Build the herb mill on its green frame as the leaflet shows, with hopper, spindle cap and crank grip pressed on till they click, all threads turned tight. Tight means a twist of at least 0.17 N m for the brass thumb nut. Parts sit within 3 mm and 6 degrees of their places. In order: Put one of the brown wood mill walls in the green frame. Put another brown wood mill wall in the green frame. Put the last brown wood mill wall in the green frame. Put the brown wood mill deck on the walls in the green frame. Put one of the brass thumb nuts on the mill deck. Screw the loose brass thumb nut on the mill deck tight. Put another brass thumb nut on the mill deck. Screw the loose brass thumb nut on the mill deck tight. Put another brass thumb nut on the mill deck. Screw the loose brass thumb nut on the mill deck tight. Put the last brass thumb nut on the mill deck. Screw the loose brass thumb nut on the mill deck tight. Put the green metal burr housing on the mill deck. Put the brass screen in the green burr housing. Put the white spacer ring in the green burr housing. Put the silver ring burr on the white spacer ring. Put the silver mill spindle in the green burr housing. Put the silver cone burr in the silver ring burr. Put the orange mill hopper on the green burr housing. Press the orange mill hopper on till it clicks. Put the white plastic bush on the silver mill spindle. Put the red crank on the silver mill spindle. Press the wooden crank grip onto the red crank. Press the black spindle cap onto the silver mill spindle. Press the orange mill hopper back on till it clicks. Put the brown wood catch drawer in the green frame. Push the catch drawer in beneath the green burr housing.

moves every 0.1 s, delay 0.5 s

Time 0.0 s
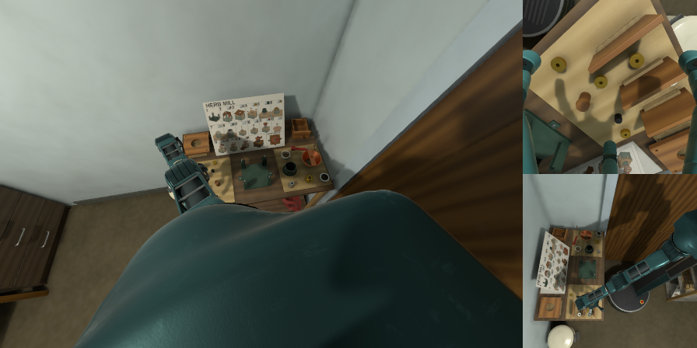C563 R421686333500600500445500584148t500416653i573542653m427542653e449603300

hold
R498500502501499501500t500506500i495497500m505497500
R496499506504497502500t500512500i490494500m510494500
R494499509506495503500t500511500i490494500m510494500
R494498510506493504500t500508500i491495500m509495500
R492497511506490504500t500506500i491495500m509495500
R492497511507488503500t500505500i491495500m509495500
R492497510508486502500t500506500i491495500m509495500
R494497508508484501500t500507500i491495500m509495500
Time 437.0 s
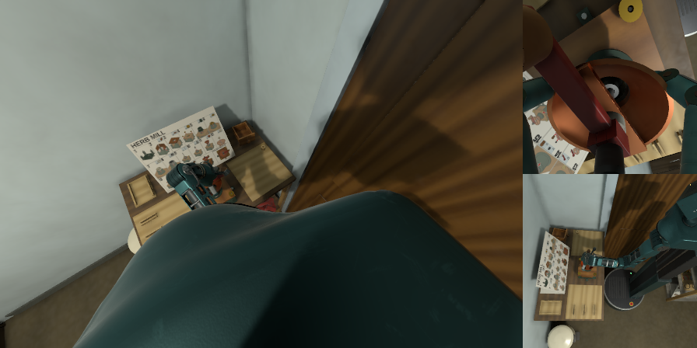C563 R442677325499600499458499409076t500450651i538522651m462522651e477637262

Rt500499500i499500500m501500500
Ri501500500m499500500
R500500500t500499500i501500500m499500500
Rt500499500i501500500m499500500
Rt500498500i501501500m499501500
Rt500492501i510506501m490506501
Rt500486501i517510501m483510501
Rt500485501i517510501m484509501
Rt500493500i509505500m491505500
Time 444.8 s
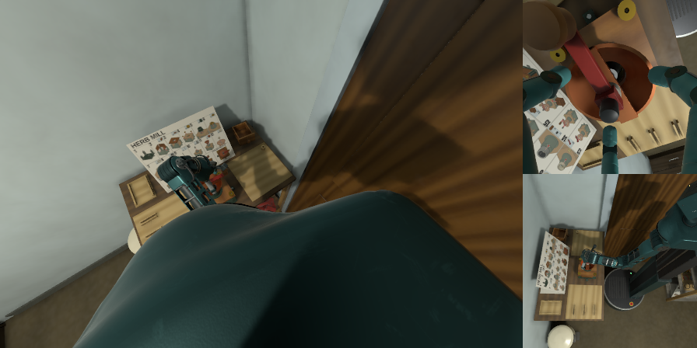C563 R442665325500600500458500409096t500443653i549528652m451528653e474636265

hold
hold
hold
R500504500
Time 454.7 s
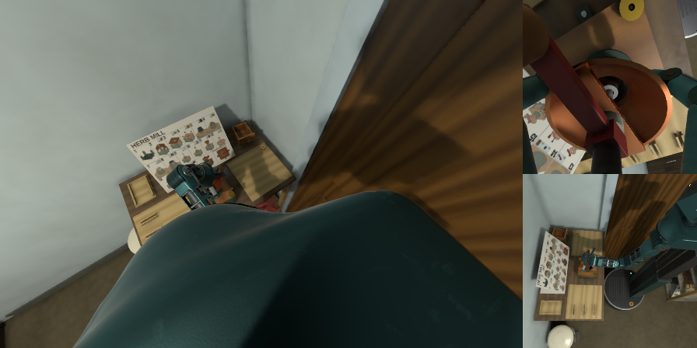C563 R442677324499600499460499408095t500439652i546527651m454527652e478637261

hold
Rt500501500
hold
hold
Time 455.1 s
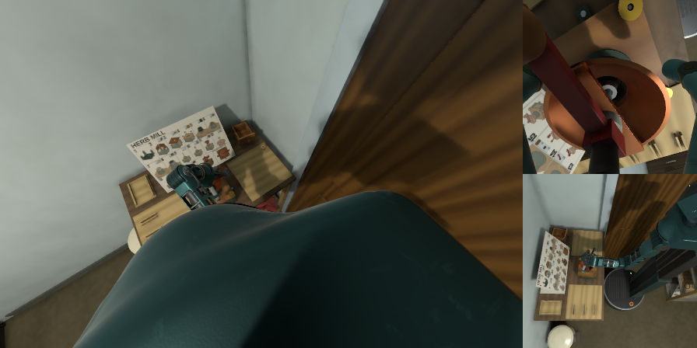C563 R442677324499600499460499408119t500433652i558534652m441534652e478638261

R500499500
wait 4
R500496501
R500490501
R500484500
R500481500
R500480500
R501480500
R501481500
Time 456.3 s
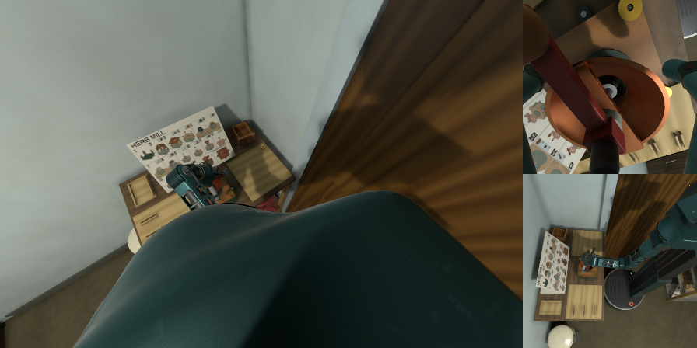C563 R442675324499600499460499408119t500433652i558534652m441534652e477637261

R500481500
R500483500
R500486500
R500491500
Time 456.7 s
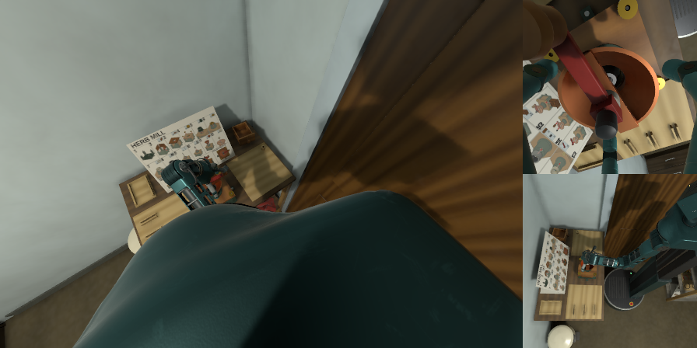C563 R442668324499600500460499408119t500433652i558534652m441534652e476637263

hold
hold
hold
hold
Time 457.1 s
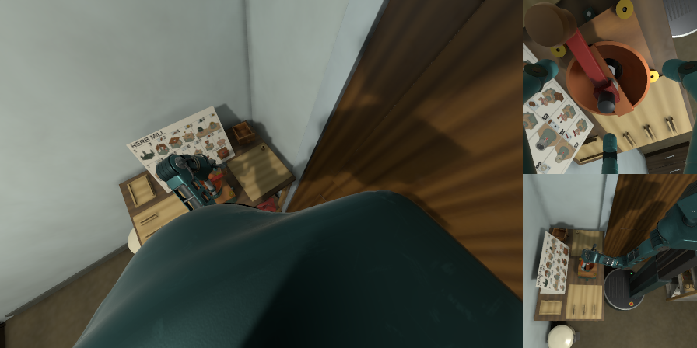C563 R442661324499600499460499408119t500433652i558534652m441534652e474636265

R500490500t500502500i496498500m503498500
R500478501t500508500i491495500m508495500
R502467508t500511500i488493500m511493500
R505464517501501501500t500509500i488493500m511493500
R510474532502502502500t500506500i489493500m511494500
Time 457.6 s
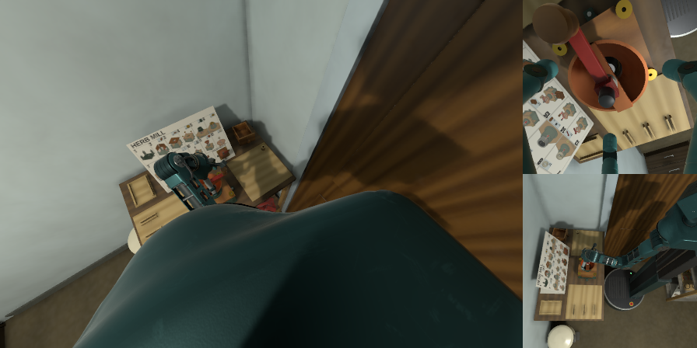C563 R442659324499600499460499408119t500433652i558534652m441534652e473635266

R514488545503502503500t500504500i489494500m511494500
R516496552503502504500t500505500i490494500m511494500
R516497553504502504500t500507500i490494500m510494500
R516498552504502504500t500511500i490494500m510494500
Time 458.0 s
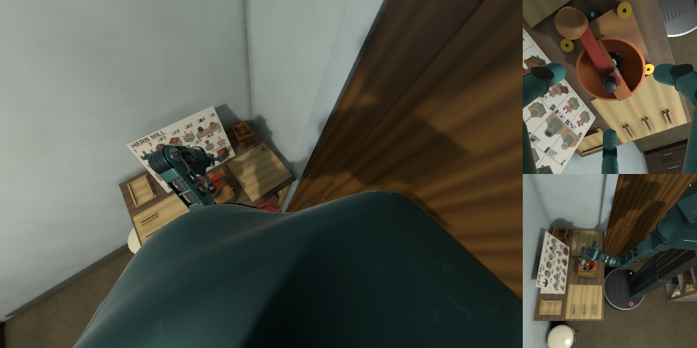C563 R443650326498600500460499408098t500442652i549528652m450529652e471634270

R516498552505502503500t500512500i490494500m510494500
R515498552505502504500t500512500i492495500m509495500
R515497553505502504500t500512500i497498500m504498500
R516497553504502504500t500512500i497498500m504498500
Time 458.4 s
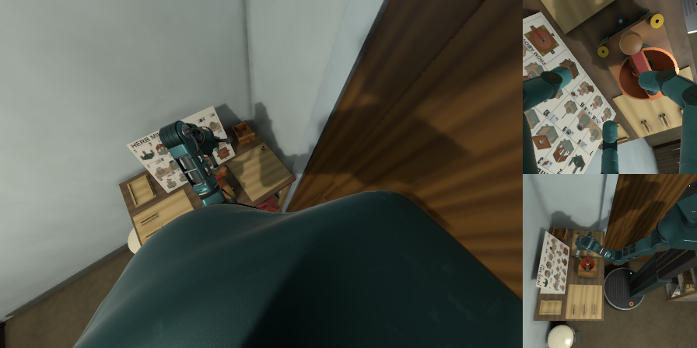C563 R449644347493600504457501410070t500450652i534520652m465520652e470628283

R516497552504502504500t500502499i496498499m504498499
R516498552505502504500t500506497i487493495m513492495
R515498552505502504500t500501500i501500500m499500500
R515498552505503504500t500508499i495497498m505497498
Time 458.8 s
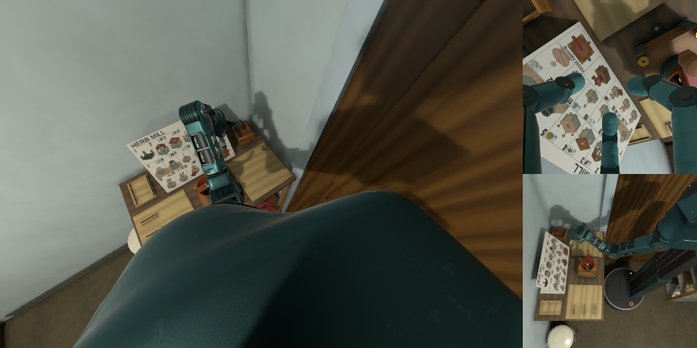C563 R455643369488599509455503411045t500465652i524514652m475514652e474621295

R514498550504503503500t500498502i506503503m494503503
R512502543504502503500t500499500i501501501m499501501
R509506535504501503500t500499501i505503502m496503502
R506511521
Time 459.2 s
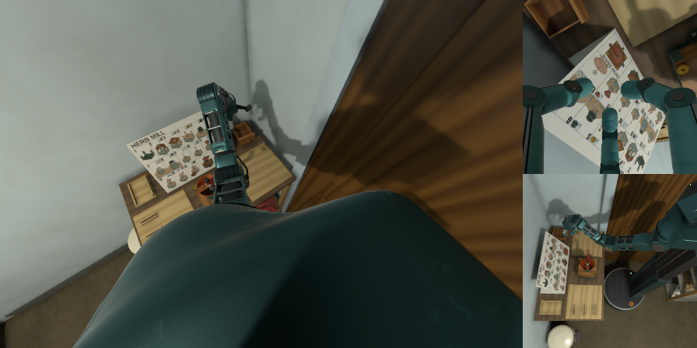C563 R462642390484598514452505412028t500473651i517510650m483510650e477611307

R502512508
R499509501
hold
hold
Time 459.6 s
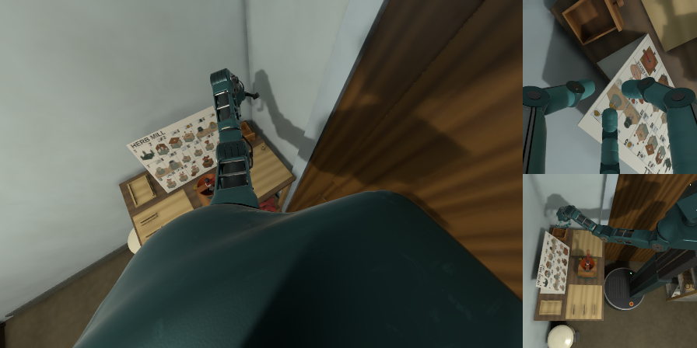C563 R466643406480596518450506414033t500473652i520512651m480512652e480600315

hold
hold
hold
R500502500
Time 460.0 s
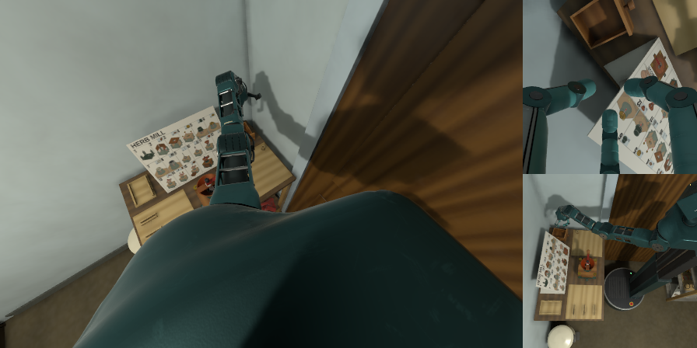C563 R467646410479596520449507414036t500474652i523513652m478513652e481595319

R500506500e500505500
R500511500e500512500
R500517499e500519500
R500523500e500521500
R500528500e500522500
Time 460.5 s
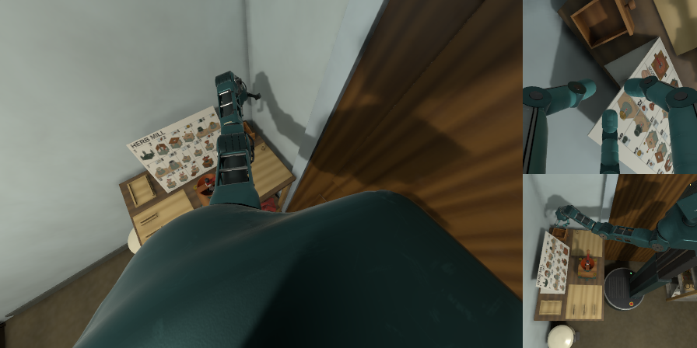C563 R467646410479596520449507414036t500474652i523513652m478513652e481596318

R500527500e500522500
R500523500e500522500
R500521500e500522500
R500520500e500522500
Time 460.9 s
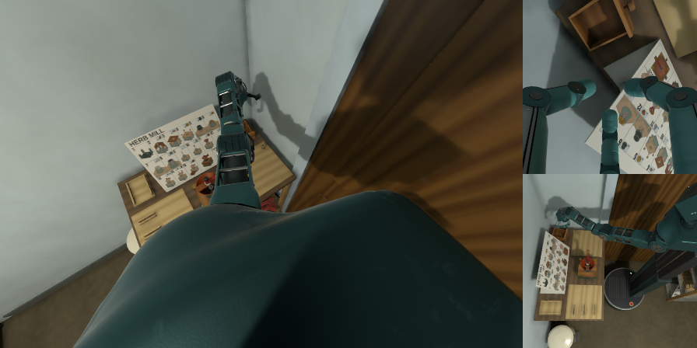C563 R467646410479596520449507414036t500474652i523513652m478513652e481596318

R500521500e500522500
R500522500e500522500
R500522500e500522500
R500522500e500522500
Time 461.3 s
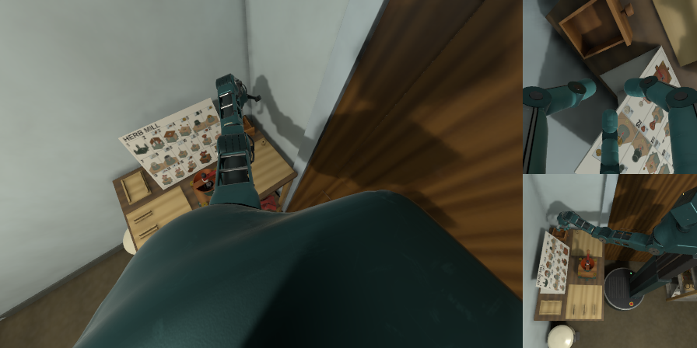C563 R467648410479596520449507414036t500474652i523513652m478513652e481597318

R500521500e500522500
R500521500e500522500
R500521500e500522500
R500522500e500522500
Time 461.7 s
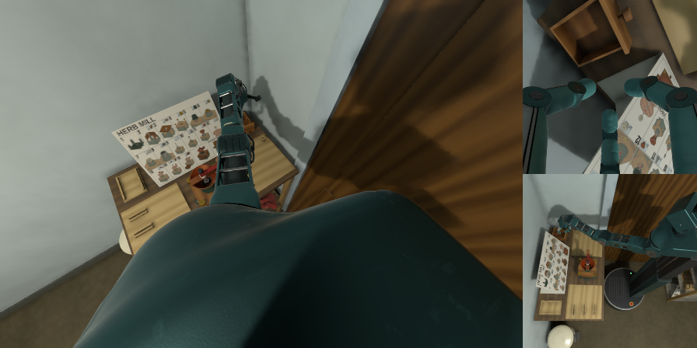C563 R467648410479596520449507414036t500474652i523513652m478513652e481597318

R500522500e500522500
R500521500e500522500
R500517500e500522500
R500511500e500518500
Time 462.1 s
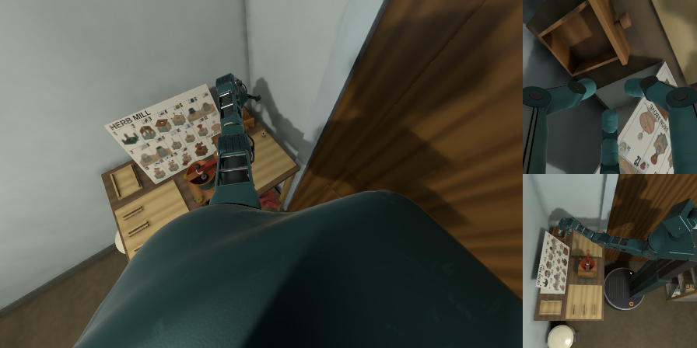C563 R467648410479596520449507414036t500474652i523513652m478513652e481596318

R500505500
hold
hold
R500501499
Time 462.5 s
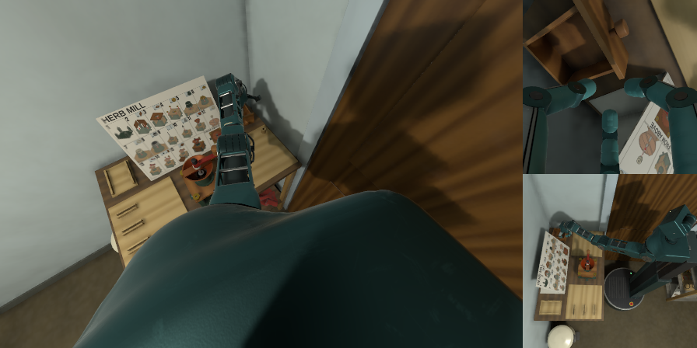C563 R467648410479596520449507414036t500474652i523513652m478513652e481597318

hold
R500502500
R500509500
R500518500
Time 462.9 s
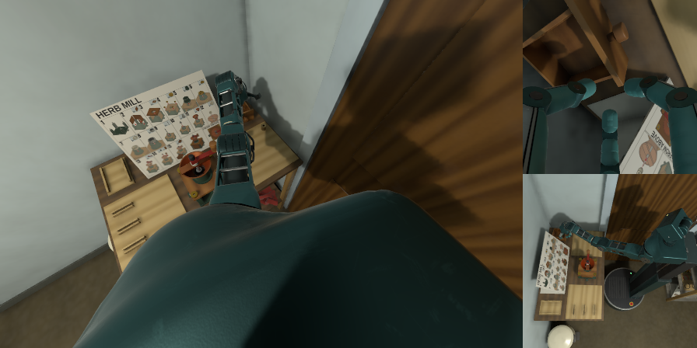C563 R467646410479596520449507414036t500474652i523513652m478513652e481595318

R500524499
R500523500
R500520500
R500516500
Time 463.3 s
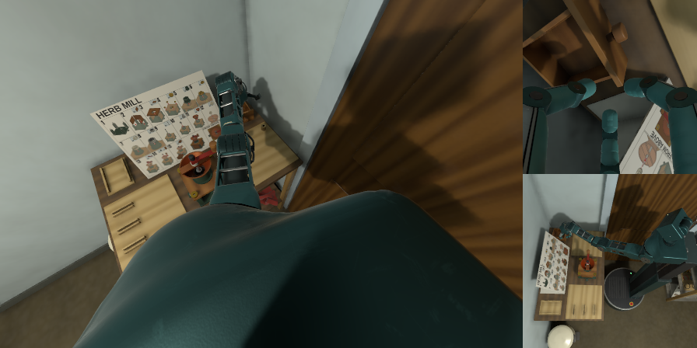C563 R467647410479596520449507414036t500474652i523513652m478513652e481596318

R500510500
hold
hold
hold
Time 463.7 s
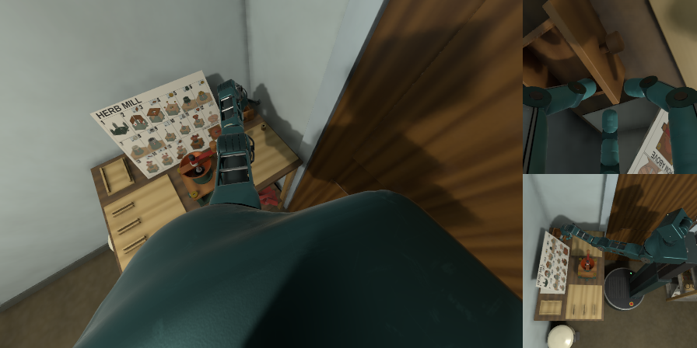C563 R467656410479596520449507414036t500474652i523513652m478513652e481595319

R500499500t500504500i496498500m504498500
R500498500
Rt500504500i496498500m504498500
Rt500504500i496498500m504498500
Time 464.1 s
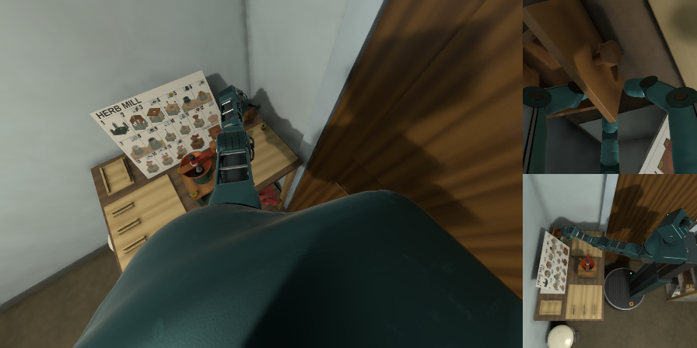C563 R467659410479596520449507414036t500474652i523513652m478513652e481594319

Rt500504500i496498500m504498500
Rt500504500i496498500m504498500
Rt500504500i496498500m504497500
Rt500504500i496498500m504497500
Rt500504500i499500500m505497500
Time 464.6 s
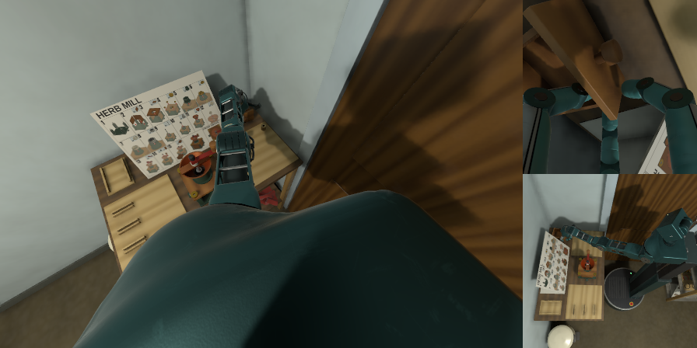C563 R467659410479596520449507414027t500479652i519511652m481511652e481594319

Rt500504500i501500500m505497500
Rt500499500m505497500
Rt500505498i491495496m507496496
Rt500510494i484491491m513492490
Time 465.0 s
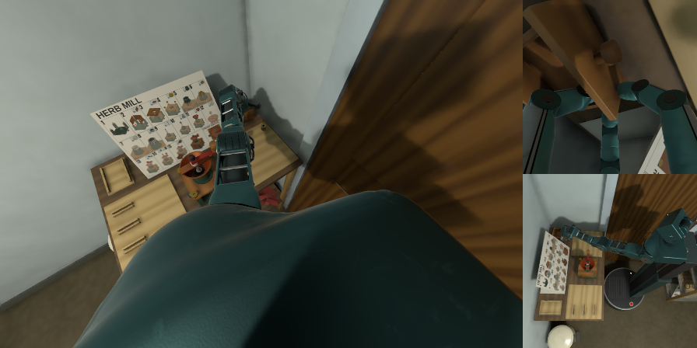C563 R467659410479596520449507414018t500483652i515509652m485508653e481594319

Rt500514492i480488488m517490487
hold
Rt500511494
R500498500
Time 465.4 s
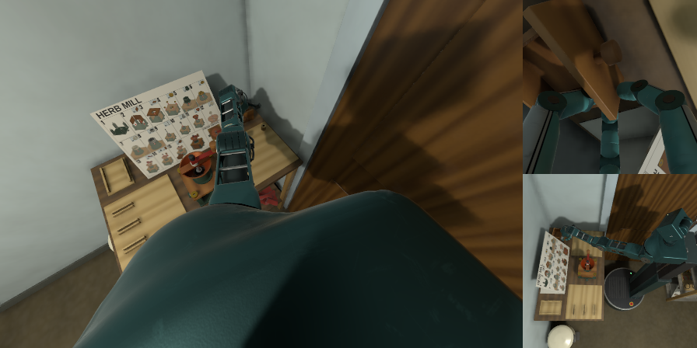C563 R467659410479596520449507414012t500487652i515509653m490506653e481594319

R500491500
R500484500
R500477500
R500475499i480489488m515492490
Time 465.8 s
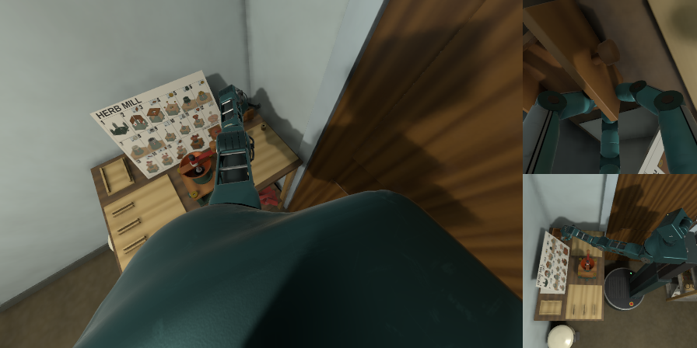C563 R468659410479596520449507414007t500489650i513508652m492505651e481594319

R500477499t500512494i479488487m516491490
R500483500t500514492i477487485m518490487
R500491500t500516491i474486482m520489485
Rt500517490i473485481m522488484
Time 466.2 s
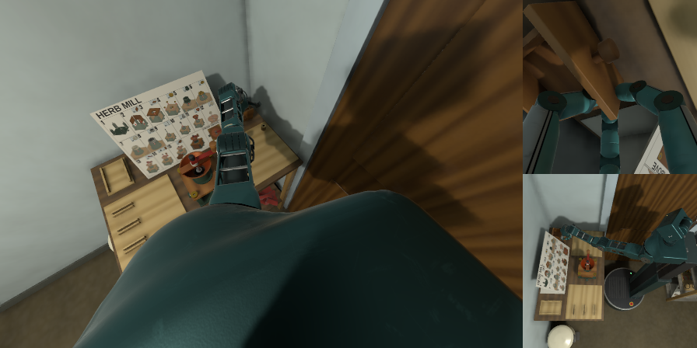C563 R468655410479596520449507414007t500489651i513508652m492504651e481596318

R500499500i473485481m521488484
Ri473485481
hold
hold
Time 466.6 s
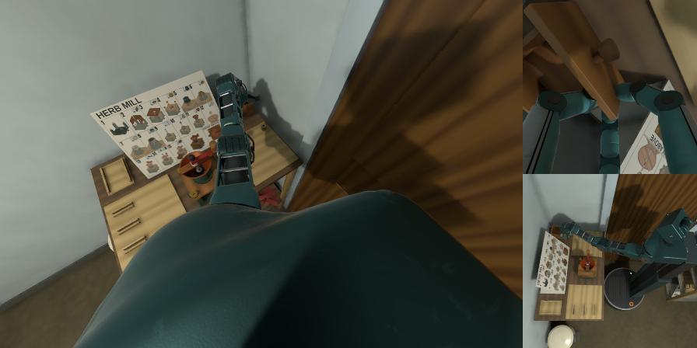C563 R468646410479596520449507414006t500489651i513508652m493504651e481596318

B496500500
B486500500
Ri473485481m521489485 B470500500
B456500500
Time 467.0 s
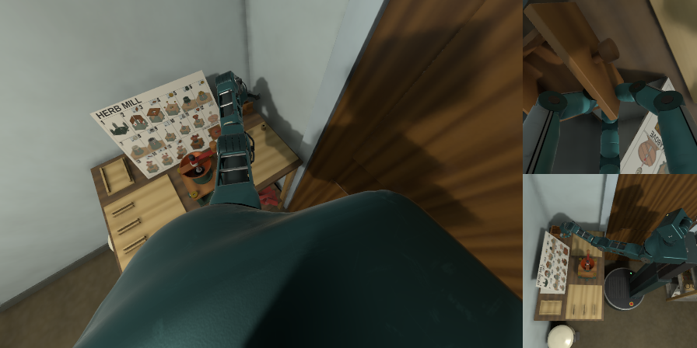C563 R468646410479596520449507414006t500490651i513507652m493504651e481596318

B445500500
B440500500
R501499499501500500500 B439500499
Ri473485480m521489485 B445500499
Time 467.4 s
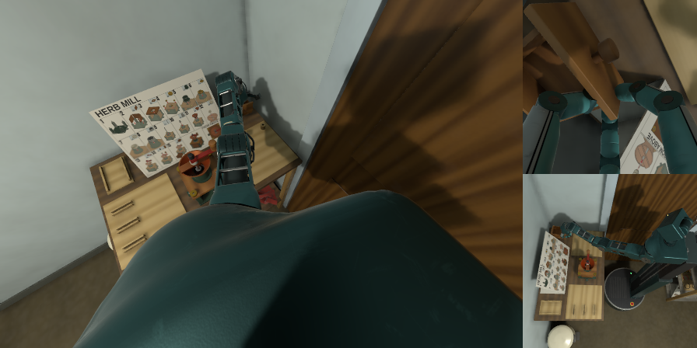C563 R468647409480596519449506414006t500490651i513507652m493504651e482595316

Ri473486480m521490485 B454500500
Ri473486480m521490485 B468500500
Ri473486480m521490485 B484500500
Ri473486481m521490486
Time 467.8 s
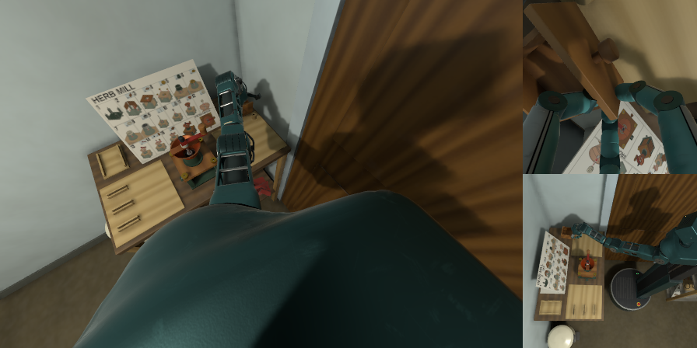C563 R467646410479596520449507414006t500490651i513507652m493504651e480596319

Ri472486481m521490486
Ri472486480m521490486
Ri472486480m521490486
Ri472486480m521490486
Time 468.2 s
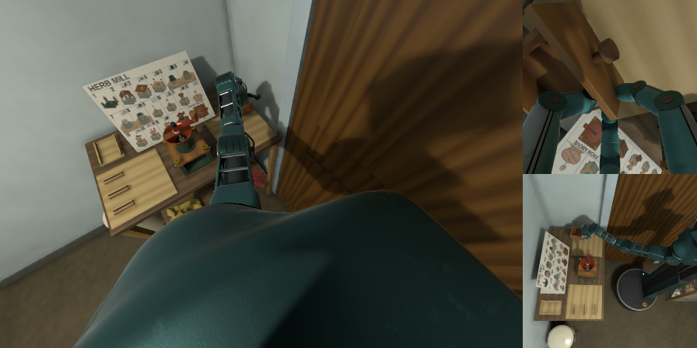C563 R467645411479596521449507414006t500490651i513507651m493504651e480596319

Ri472486480m521490486
Ri472486480m521490486
Ri472486480m521490486
Ri472486480m521490486
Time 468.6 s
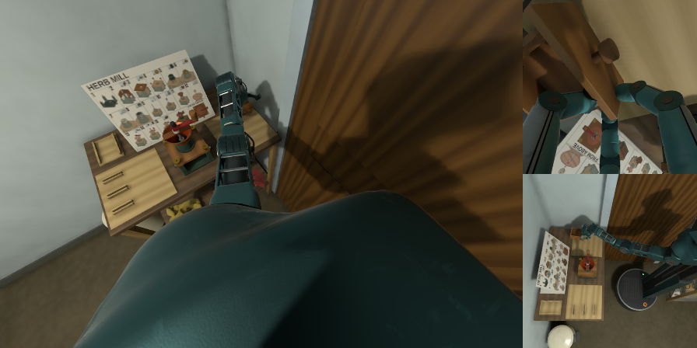C563 R468647410479596520449507414006t500490651i513507652m493504651e481596317

Ri472486480m521491486
R501499495i472486480m521491486
R503499485i472486480m520491486
R505500472500499500500i472486480m520491486
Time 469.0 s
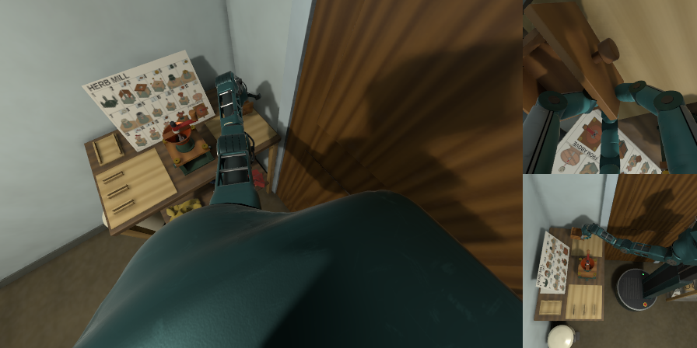C563 R468646410479596520449507414006t500490651i513507652m493504651e481596318

R507500458i472486480m520491487
R508499448500498500500i472486480m520491487
R509499442499498499500i472486480m520491487
R510499442499498499500i472486480m520491487
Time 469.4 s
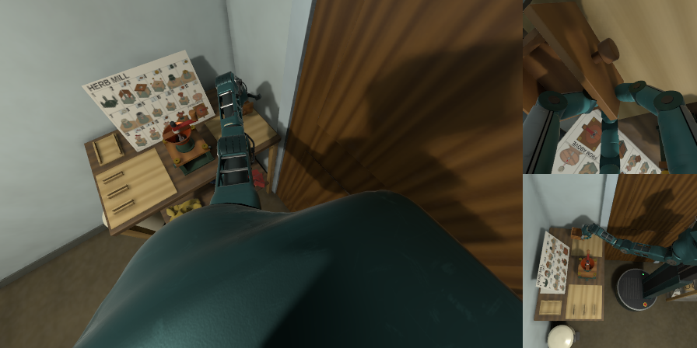C563 R468646409479596520449507414006t500490651i513507652m493504651e481597318

R510500442499498499500i471486480m520491487
R509500442499498500500i471486480m520491487
R508501442498497500500i471486480m520491487
R505501442i471486479m520491487
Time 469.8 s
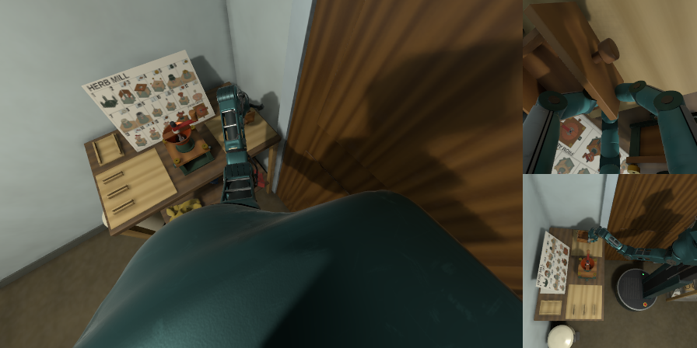C563 R471646389479596520451508413006t500490651i513507652m493504651e484618301

R501502442499498499500i471486479m520492487
R494502442499498499500i471486479m520492487
R486504444499497499500i471486479m520492487
R478505447i471486479m520492487
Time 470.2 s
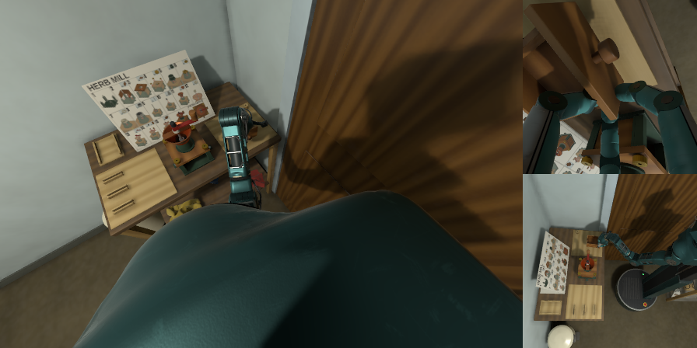C563 R475646368480596520453508412006t500490651i513507652m493504651e486627289

R470507450498498500500i471486479m520492487
R464507456498498500500i471486479m520492487
R459508462499498500500i471486479m520492487
R457508468499498500500i471486479m520492488
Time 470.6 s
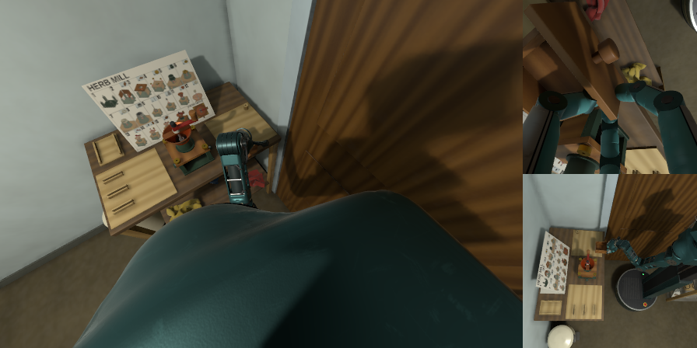C563 R474646345480596518456508411006t500490651i513507651m493504651e487636272

R459508474499498500500i471486479m520492488
R463507480i471486479m520492488
R469505485500499500500i471486479m520492488
R476504489500499500500i471486479m520492488
